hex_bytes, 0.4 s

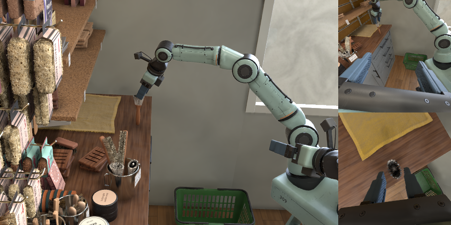R -57 774 1547, -35 90 24, 34 -12 93, 39. L 359 613 943, -34 36 87, 93 29 24, 94. Camera 932, 3 48 87, 100 -6 0

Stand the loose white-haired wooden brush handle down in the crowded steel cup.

8027FF91180D8027EA94F800800800800800800000
